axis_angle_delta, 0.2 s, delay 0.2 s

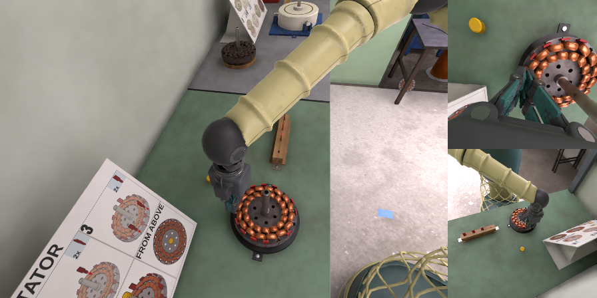R 702 235 75, -1 -1 -100, -98 -19 1, 2. Camera 499 455 640, 45 -47 -76, -79 -61 -9

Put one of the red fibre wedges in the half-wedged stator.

position: 0.0 0.0 -0.2; gripper: 1.6
